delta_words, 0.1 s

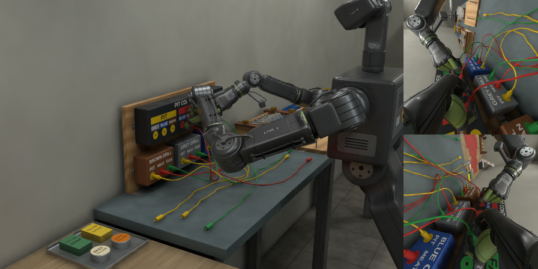R 34 454 1802, -61 71 35, -50 -1 -87, 3, tips 18 34 106, 18 58 108, 7 45 63, -10 43 56, -22 42 51. L -46 455 1663, -58 72 39, -56 0 -83, 3, tips 18 -34 106, 18 -58 108, 7 -45 63, -10 -43 56, -22 -42 51. Base. Camera 653, 0 28 96, 100 0 0

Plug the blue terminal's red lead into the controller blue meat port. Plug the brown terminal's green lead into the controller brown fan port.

R left 3 up 1 away 1 tipaway 0 close 3t501504498i501495497m500499501r499500500l501499501 L left 3 up 1 away 2 tipaway 0 close 3t500494497i501506497m500500500r500500500l501501500 B500500500
